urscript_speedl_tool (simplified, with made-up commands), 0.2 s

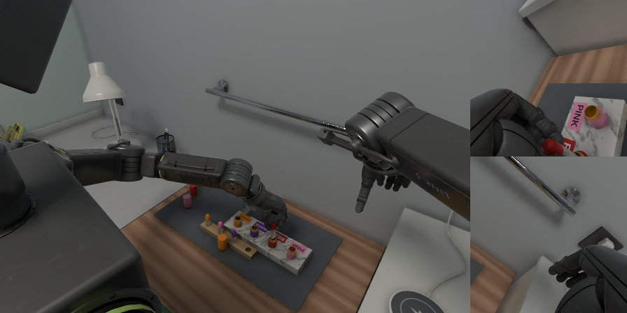R 247 345 409, 0 100 0, 72 0 70, 81, tips 13 -10 103, 18 89 104, 3 90 105, -11 90 102, -24 88 86. L 99 590 568, 1 100 -3, -97 0 -24, 8, tips 13 -28 104, 20 -49 106, 5 -49 105, -8 -36 47, -18 -35 43. Base. Camera 1478, -1 54 84, 100 1 0

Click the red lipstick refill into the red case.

right: speedl(in_tool([0.002, -0.001, -0.001, 0.00, 0.00, 0.00]), a=5)
right: rq_move(0)
right: set_thumb([0.000, 0.000, 0.000])
right: set_index([0.000, 0.000, 0.000])
right: set_middle([0.000, 0.000, 0.000])
right: set_ring([0.000, 0.000, 0.000])
right: set_little([0.000, 0.000, 0.000])
left: speedl(in_tool([-0.001, 0.000, 0.021, 0.00, 0.02, 0.00]), a=5)
left: rq_move(255)
left: set_thumb([0.000, 0.000, 0.000])
left: set_index([0.000, 0.000, 0.000])
left: set_middle([0.000, 0.000, 0.000])
left: set_ring([0.000, 0.000, 0.000])
left: set_little([0.000, 0.000, 0.000])
set_base([0.000, 0.000, 0.00])
